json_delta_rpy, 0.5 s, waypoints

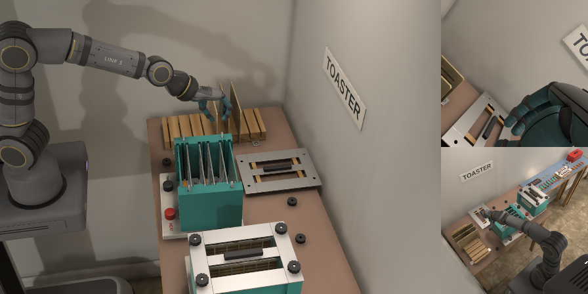R 544 36 191, 22 -1 -98, 98 -1 22, 16, tips 13 25 104, 17 54 105, 3 53 105. Base. Camera 368 -1020 1009, 13 75 -65, 99 -17 0

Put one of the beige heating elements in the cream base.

{"arm": {"position": {"x": 9.8, "y": 149.8, "z": -27.1}, "rotation": {"roll": 0.4, "pitch": 1.5, "yaw": 0.1}, "thumb": {"thumb_x": 0.1, "thumb_y": -0.2, "thumb_z": -0.8}, "index": {"index_x": 0.0, "index_y": 0.1, "index_z": 0.0}, "middle": {"middle_x": 0.0, "middle_y": 0.2, "middle_z": -0.1}}, "base": {"forward": -0.1, "left": 0.0, "turn_left": 0.0}}
